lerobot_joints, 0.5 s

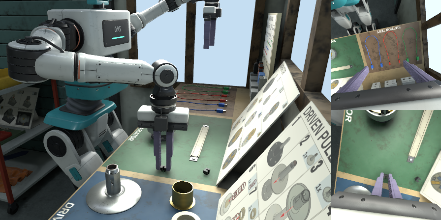R joints 81 62 -90 96 -96 83 -65, 467 -355 820, 0 -1 -100, 98 17 0, 17. L joints 130 50 -110 90 -65 101 -142, 460 300 1081, 0 0 -100, 0 100 0, 128. Torso joints 320. Base. Camera 680 -951 1217, -31 89 -35, 94 33 0
{"right_j1.pos": 81.0, "right_j2.pos": 62.3, "right_j3.pos": -89.9, "right_j4.pos": 96.5, "right_j5.pos": -95.5, "right_j6.pos": 82.6, "right_j7.pos": -65.3, "right_grip.pos": 14, "left_j1.pos": 129.6, "left_j2.pos": 50.2, "left_j3.pos": -110.2, "left_j4.pos": 90.5, "left_j5.pos": -65.3, "left_j6.pos": 100.9, "left_j7.pos": -141.8, "left_grip.pos": 100, "t1.pos": 319.6, "forward.pos": 0.0, "left.pos": 0.0, "turn_left.pos": 0.0}

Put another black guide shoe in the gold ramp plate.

{"right_j1.pos": 83.4, "right_j2.pos": 62.6, "right_j3.pos": -88.2, "right_j4.pos": 100.2, "right_j5.pos": -94.1, "right_j6.pos": 86.6, "right_j7.pos": -56.0, "right_grip.pos": 0, "left_j1.pos": 129.6, "left_j2.pos": 50.2, "left_j3.pos": -110.2, "left_j4.pos": 90.5, "left_j5.pos": -65.3, "left_j6.pos": 100.9, "left_j7.pos": -141.8, "left_grip.pos": 100, "t1.pos": 319.6, "forward.pos": -0.1, "left.pos": 0.0, "turn_left.pos": 0.0}
